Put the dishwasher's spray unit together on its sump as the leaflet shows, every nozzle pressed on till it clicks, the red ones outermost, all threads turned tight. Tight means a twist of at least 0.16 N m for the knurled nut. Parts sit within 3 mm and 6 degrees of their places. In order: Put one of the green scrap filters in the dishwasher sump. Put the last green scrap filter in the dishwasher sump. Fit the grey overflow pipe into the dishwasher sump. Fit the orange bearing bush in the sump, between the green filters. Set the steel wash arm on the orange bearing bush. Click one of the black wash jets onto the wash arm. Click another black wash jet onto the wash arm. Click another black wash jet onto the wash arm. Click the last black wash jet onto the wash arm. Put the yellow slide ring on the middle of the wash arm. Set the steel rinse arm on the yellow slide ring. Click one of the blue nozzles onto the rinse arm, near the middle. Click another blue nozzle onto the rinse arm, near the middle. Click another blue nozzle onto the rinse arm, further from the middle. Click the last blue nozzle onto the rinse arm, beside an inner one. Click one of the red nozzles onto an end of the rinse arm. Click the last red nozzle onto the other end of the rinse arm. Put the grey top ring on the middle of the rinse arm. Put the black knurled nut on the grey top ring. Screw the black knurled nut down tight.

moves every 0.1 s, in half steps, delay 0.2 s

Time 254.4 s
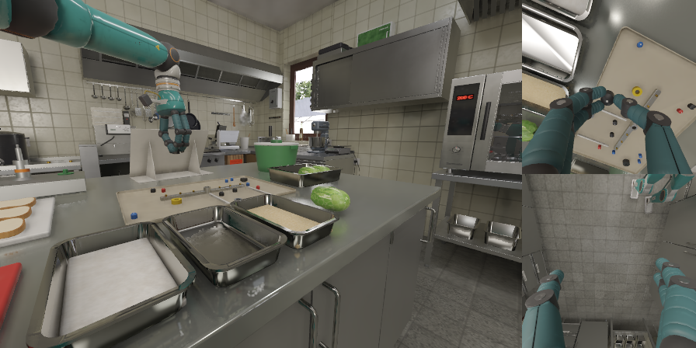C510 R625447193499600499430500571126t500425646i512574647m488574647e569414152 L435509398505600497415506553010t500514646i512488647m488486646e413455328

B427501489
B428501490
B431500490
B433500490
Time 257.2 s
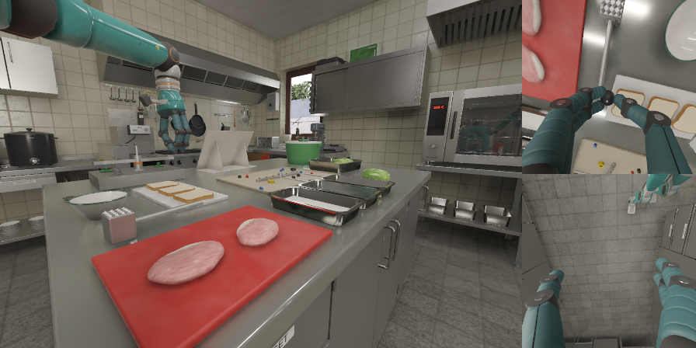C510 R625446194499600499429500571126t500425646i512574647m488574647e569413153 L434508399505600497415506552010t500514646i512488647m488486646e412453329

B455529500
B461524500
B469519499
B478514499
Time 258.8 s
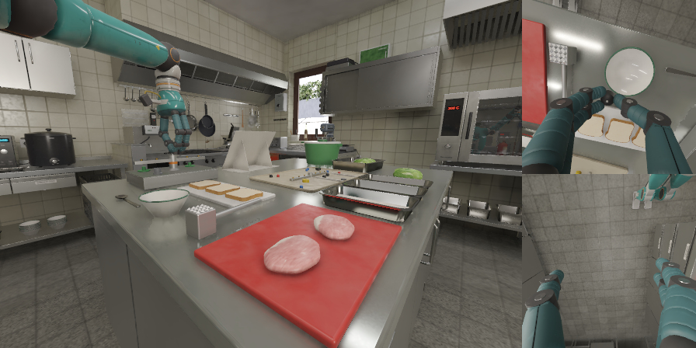C510 R630449191499600499430500571126t500425646i512574647m488574647e573416151 L440511397504600497415505553010t500514646i512488647m488486646e417457327

B499521498
B498523498
B498524497
B499525496
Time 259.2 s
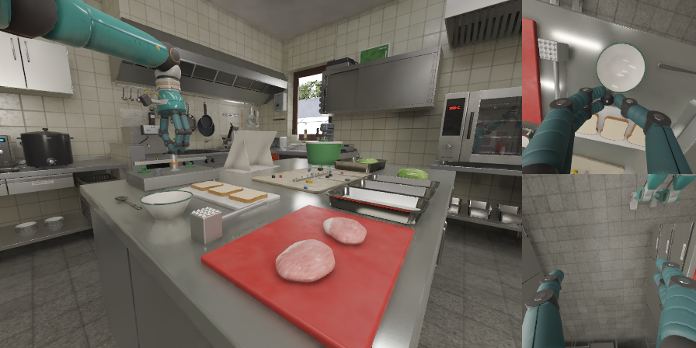C510 R631446196499600499429500570126t500425646i512574647m488574647e575413156 L439508399504600497415505552010t500514646i512488647m488486646e416454330

B499527496
B498529497
B498530497
B498531496
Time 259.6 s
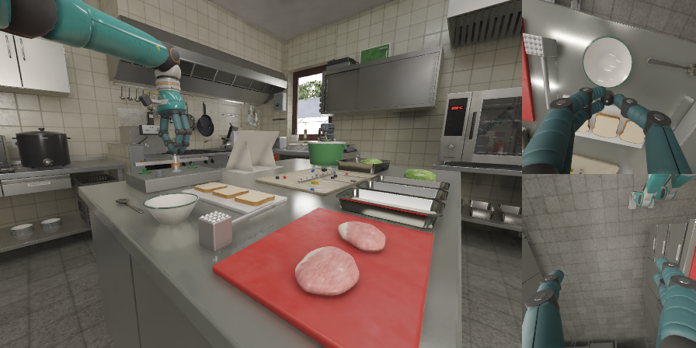C510 R631445197499600499429500571126t500425646i512574647m488574647e573412157 L440507401504600497415505552010t500514646i512488647m488486646e417452332

B498533495
B498534495
B498535496
B498536496
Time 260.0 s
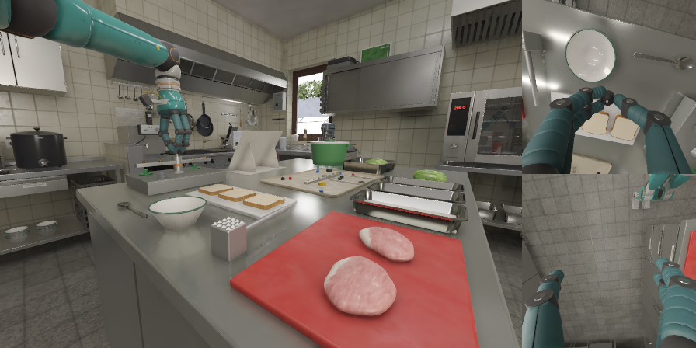C510 R629448191499600499429500571126t500425646i512574647m488574647e571414151 L438509395504600497415505552010t500514646i512488647m488486646e415455326

B498537495
B498538495
B498538495
B498539495
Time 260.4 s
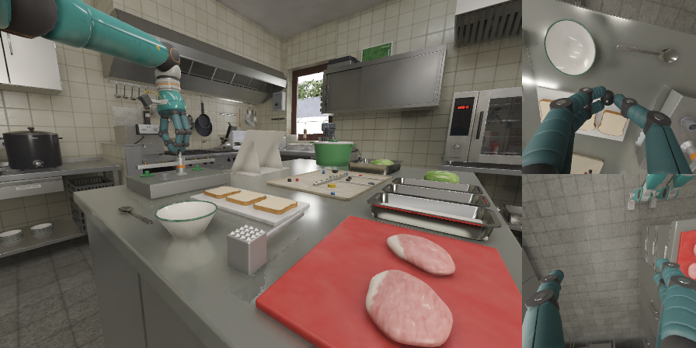C510 R628441195499600499430500571126t500425646i512574647m488574647e572408154 L438503400504600497415505553010t500514646i512488647m488486646e416449330

B498540495
B498540495
B498540495
B498541495
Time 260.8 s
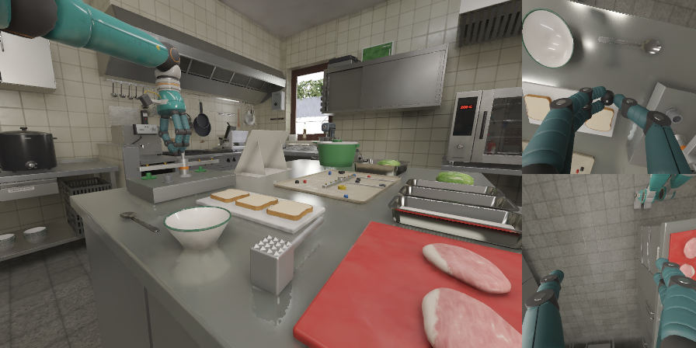C510 R623450197499600499431500572126t500425646i512574647m488574647e566417157 L435512405504600497416505554010t500514646i512488647m488486646e412458335

B498541495
B498541495
B497541495
B497541495
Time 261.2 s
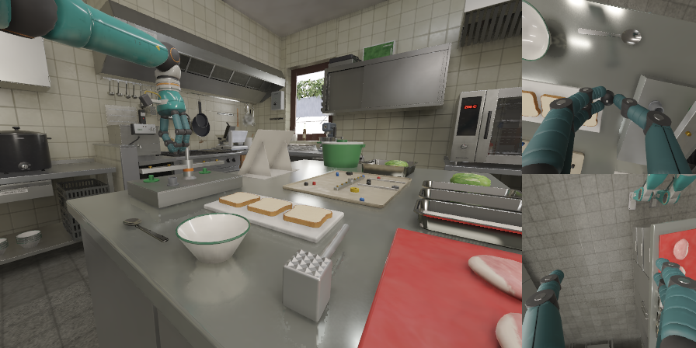C510 R630444196499600499430500571126t500425646i512574647m488574647e571411156 L440506401504600497415505553010t500514646i512488647m488486646e416452332

B498541495
B498540494
B498540494
B498539495
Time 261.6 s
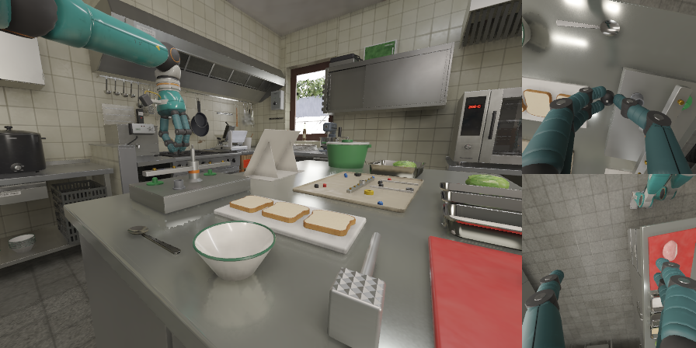C510 R633448197499600499429500571126t500425646i512574647m488574647e577414156 L441509401504600497415505552010t500514646i512488647m488486646e419455331

B498539496
B498538495
B498537495
B498536495
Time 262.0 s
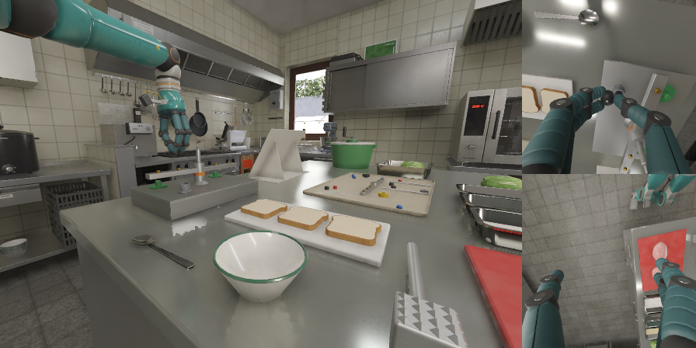C510 R629447194499600499430500572126t500425646i512574647m488574647e571413155 L441509401504600497416505553010t500514646i512488647m488486646e417454332

B498535496
B498534496
B498533496
B498532496
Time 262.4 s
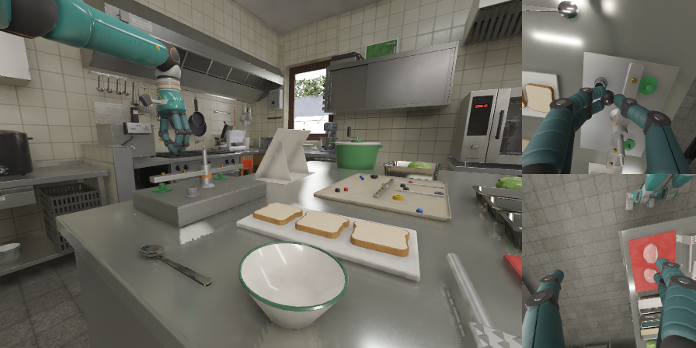C510 R633446196499600499429500571126t500425646i512574647m488574647e577412155 L442508401504600497415505552010t500514646i512488647m488486646e420453330

B498531496
B498529496
B499528496
B499526497
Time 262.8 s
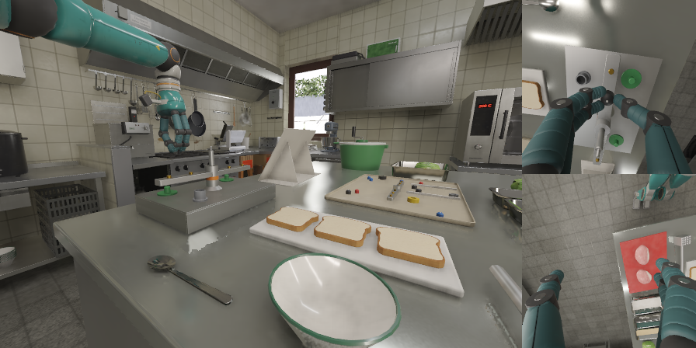C509 R628446195499600499429500571126t500425646i512574647m488574647e571413155 L437508400504600497415505552010t500514646i512488647m488486646e414454331

B499524497
B498523497
B498521497
B499519498
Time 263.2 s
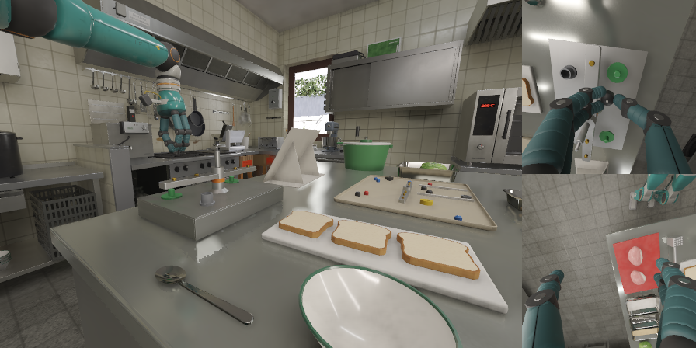C509 R629444194499600499430500572126t500425646i512574647m488574647e572411154 L440506401504600497416505553010t500514646i512488647m488486646e418452331

B499518498
B499516498
B499514498
B500512498
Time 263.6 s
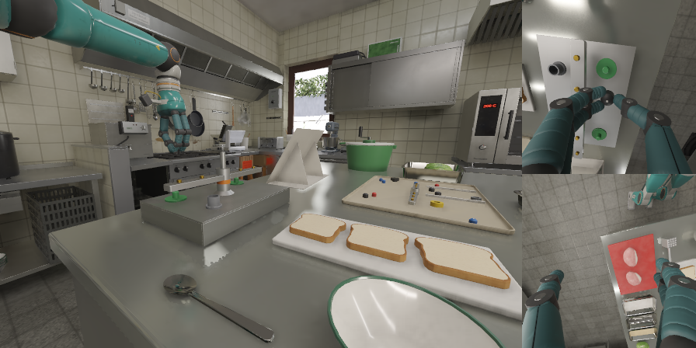C510 R625443191499600499430500571126t500425646i512574647m488574647e568410151 L435505397504600497415505553010t500514646i512488647m488486646e412451327

B500510499
B499508499
B499506499
B500504499
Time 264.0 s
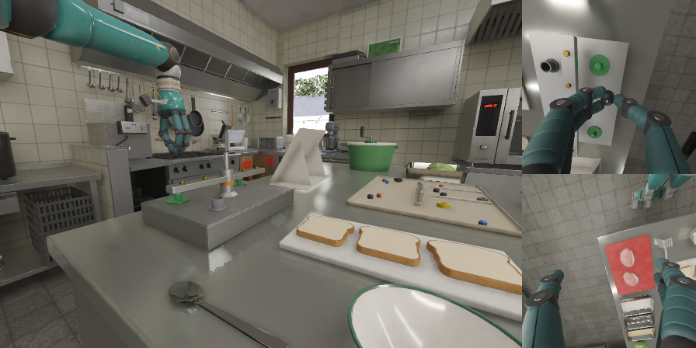C510 R629445196499600499430500571126t500425646i512574647m488574647e573412155 L439507401504600497415505553010t500514646i512488647m488486646e417453331

hold
hold
hold
hold
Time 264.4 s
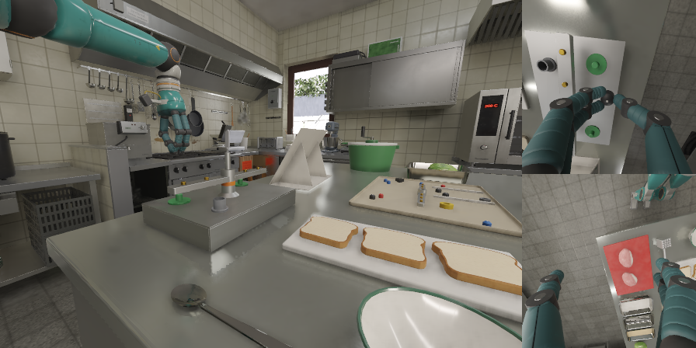C509 R629446195499600499429500571126t500425646i512574647m488574647e572413154 L438508400504600497415505552010t500514646i512488647m488486646e416454330

hold
hold
hold
hold
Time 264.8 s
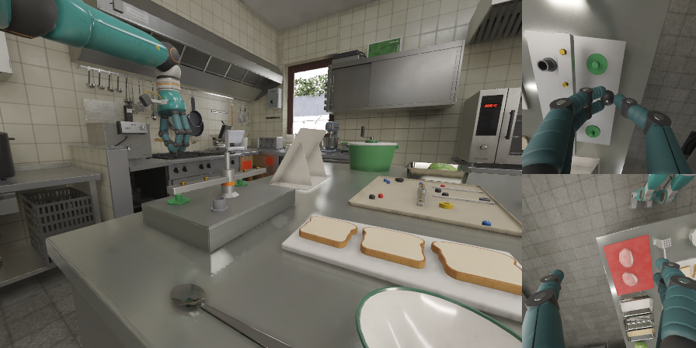C509 R629446195499600499429500571126t500425646i512574647m488574647e572413154 L438508400504600497415505552010t500514646i512488647m488486646e416454330

L502500498
L518496492
L536494484498502500500
L556500476496504500500
L572512470494506500500
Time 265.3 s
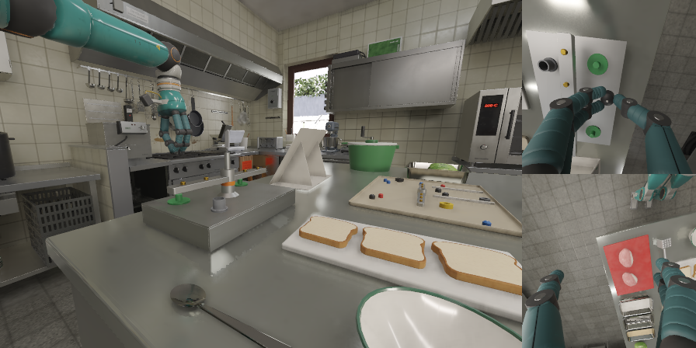C509 R629446195499600499429500571126t500425646i512574647m488574647e572413154 L440508399504600497415505552010t500514646i512488647m488486646e416453330

L576522468494506498500
L570526468494504498500
L554526476
L536524484496502500500
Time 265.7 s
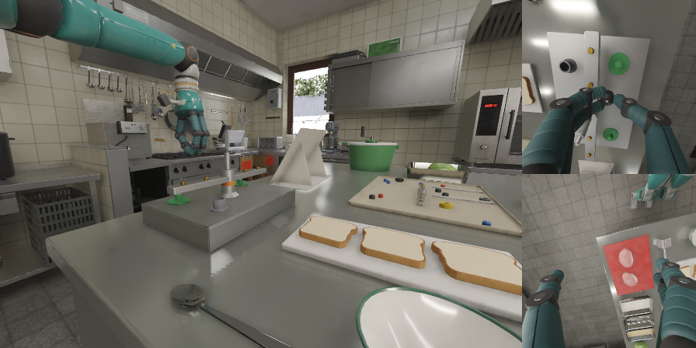C509 R629446195499600499429500571126t500425646i512574647m488574647e572413154 L452509394504600494417507555010t500514646i512488647m488486646e418454331

L516516492
hold
L500500500
hold
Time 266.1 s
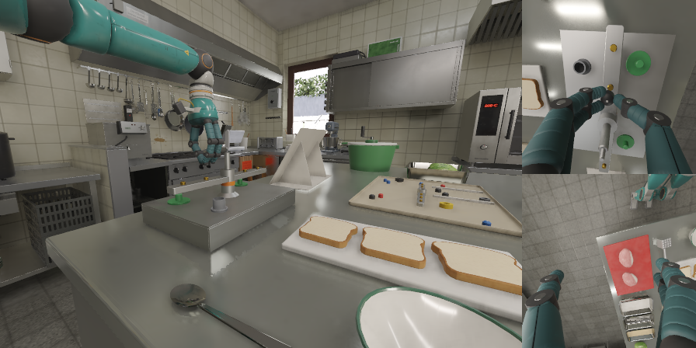C509 R629446195499600499429500571126t500425646i512574647m488574647e572413154 L462515389504599490418509556010t500514646i512488647m488486646e420455332

L500504502
L502524504490500508500
L504544506480500516500
L506540506484500512500
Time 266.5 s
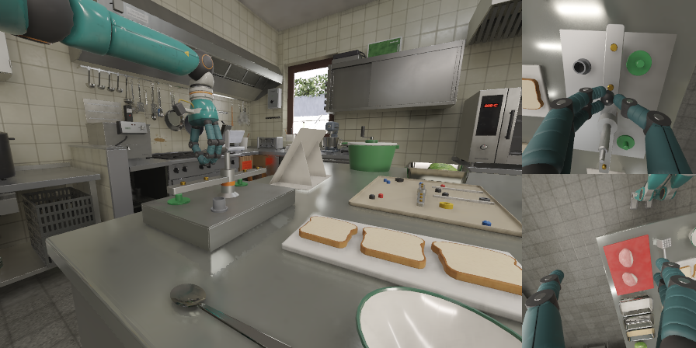C509 R629446195499600499429500571126t500425646i512574647m488574647e572413154 L462515389505599490418509556010t500514646i512488647m488486646e420455332

L502524502
L498510498
L496506498
L498506498
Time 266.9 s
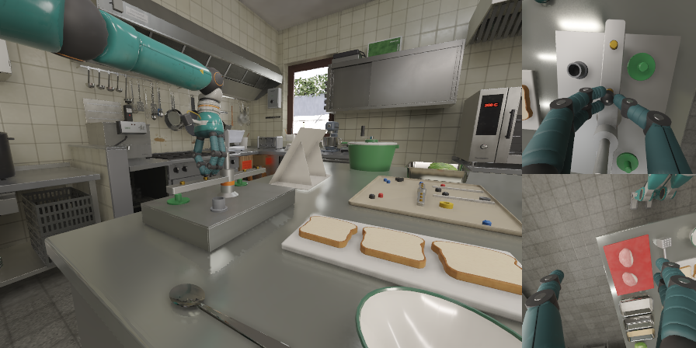C510 R629446195499600499429500571126t500425646i512574647m488574647e572413154 L462522390497598481417509555010t500514646i512488647m488486646e429460335

L500506498
L498506498
L496504496
L494504494
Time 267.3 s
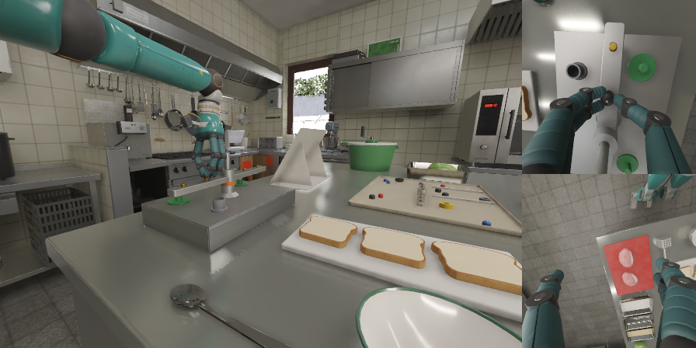C509 R629446195499600499429500571126t500425646i512574647m488574647e572413154 L462523390497598481417508555010t500514646i512488647m488486646e429460335

L496504496502502500500
L496504496512502494500
L494502496522500486500
L494502496526500482500
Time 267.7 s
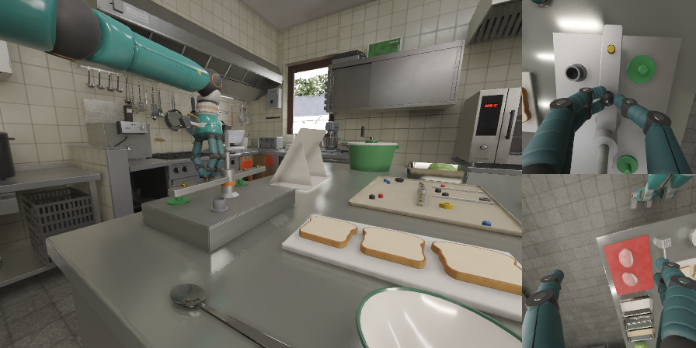C509 R629446195499600499429500571126t500425646i512574647m488574647e572413154 L462524389498598483418508556010t500514646i512488646m488486646e427460335

L496504496524502482500
L498504498516502488500
hold
hold
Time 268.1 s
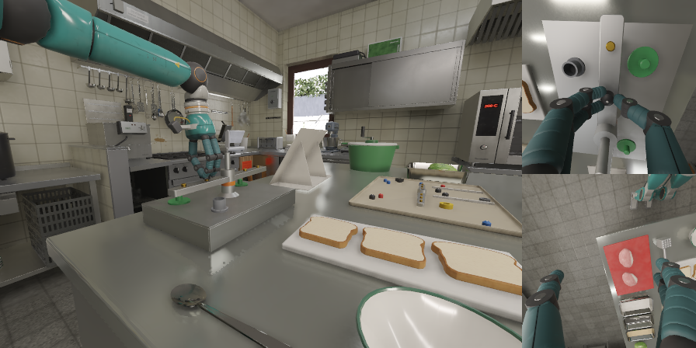C509 R629446195499600499429500571126t500425646i512574647m488574647e572413154 L461524389509600498419508558010t500514646i512488646m488486646e413456330

L500506502t500491497m500507498
L500508500t500486494i500509497m500511496
L500512500t500483492i500511496m500514495
L500516502t500483492
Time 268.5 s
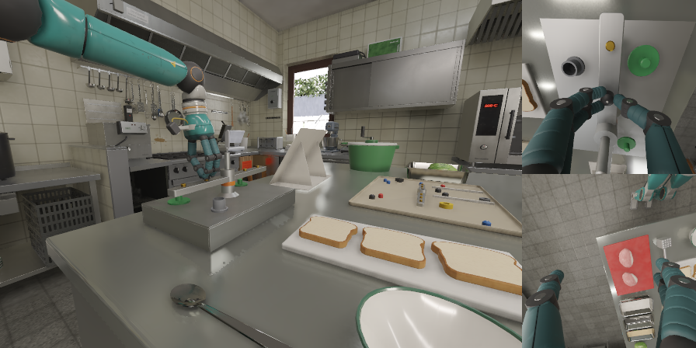C509 R629446195499600499429500571126t500425646i512574647m488574647e572413154 L461524388511599501419508558010t500514646i512488646m488486646e411456329

L500518502500500500500i500511495
L500520500
L500522500
L500520502
